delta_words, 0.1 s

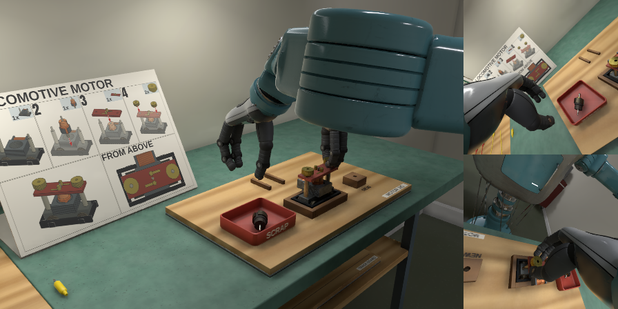R 214 359 913, 0 100 -1, 17 -1 -98, 21, tips 15 28 124, 24 64 125, 6 64 125. L 30 301 724, 0 100 0, 69 0 -73, 42, tips 15 -18 124, 24 -75 125, 7 -75 125. Base. Camera 472, 0 36 93, 100 -1 0

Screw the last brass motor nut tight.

R right 0 cw 1 close 17t501510497i499498498m500497498 L right 0 open 1t500499500i500500500m500500500 B500500500
